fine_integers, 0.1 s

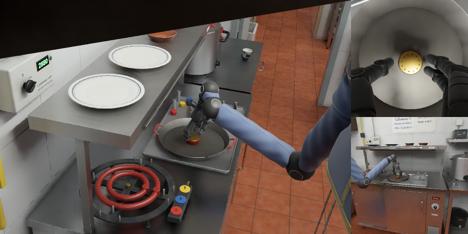R 590 -700 58, 21 -13 -97, -53 -85 0, 69, tips 0 -46 176, 15 45 178, -15 45 178. Base. Camera 579 856 1070, 5 -86 -51, -99 -10 5
58981,-69950,5808,29312,-8448,3668,6884,0,-4636,17641,1517,4499,17833,-1517,4497,17837,0,0,0

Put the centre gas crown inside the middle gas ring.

58814,-69953,4214,29315,-8448,3666,6919,0,-4642,17635,1517,4488,17845,-1517,4538,17841,4,3,2
